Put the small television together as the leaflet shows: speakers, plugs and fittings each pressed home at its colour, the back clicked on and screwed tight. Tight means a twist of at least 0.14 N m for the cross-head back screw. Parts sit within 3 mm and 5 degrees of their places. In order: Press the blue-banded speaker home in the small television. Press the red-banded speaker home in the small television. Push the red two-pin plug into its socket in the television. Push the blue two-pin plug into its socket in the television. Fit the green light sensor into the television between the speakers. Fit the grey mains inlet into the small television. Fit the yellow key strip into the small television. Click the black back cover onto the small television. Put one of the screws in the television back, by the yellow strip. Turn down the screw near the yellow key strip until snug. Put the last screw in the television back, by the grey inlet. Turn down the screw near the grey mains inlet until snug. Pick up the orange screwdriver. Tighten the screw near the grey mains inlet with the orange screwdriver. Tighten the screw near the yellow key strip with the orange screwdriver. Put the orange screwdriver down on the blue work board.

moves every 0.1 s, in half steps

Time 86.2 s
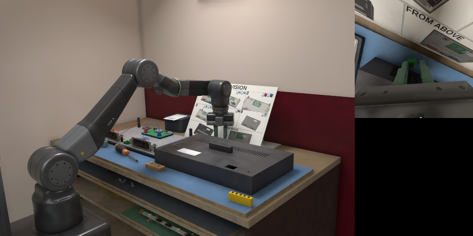C513 R541611601500600501597501474025e465527554

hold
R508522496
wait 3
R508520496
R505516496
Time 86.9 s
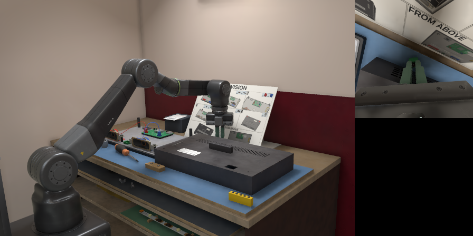C513 R540610601500600501597501474007e465527554

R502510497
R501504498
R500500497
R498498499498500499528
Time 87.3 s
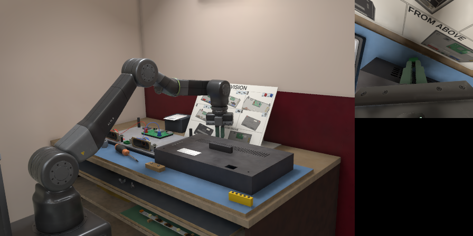C513 R541610601500600500597500474007e464527554

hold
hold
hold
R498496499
